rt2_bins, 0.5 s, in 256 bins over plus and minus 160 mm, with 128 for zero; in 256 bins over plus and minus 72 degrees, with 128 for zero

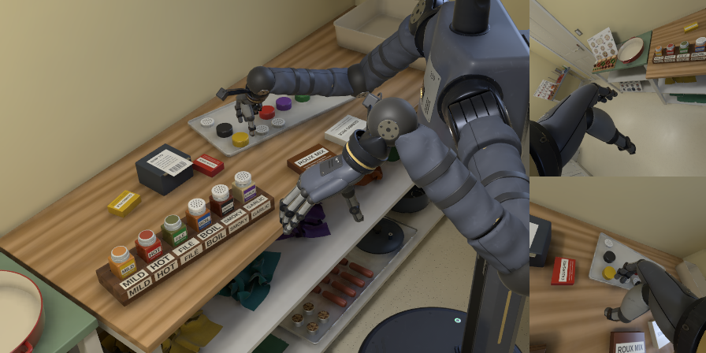R 553 -341 141, 1 0 -100, 35 -94 0, 61, tips 15 9 124, 24 85 125, 6 85 125, -10 40 66, -22 39 60. L 374 440 463, 0 0 -100, -100 0 0, 96, tips 15 12 123, 21 -106 124, 4 -106 125, -13 -107 122, -28 -104 102. Base. Camera 409 1328 1238, 5 -79 -61, -100 -1 -6

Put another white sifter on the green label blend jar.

0 88 30 114 128 129 94 93 128 128 128 128 128 128 128 128 128 128 128 128 128 128 128 128 128 128 128 128 128 0 128 128 128 128 128 128 128 128 128 128 128 128 128 128 128 128 128 128
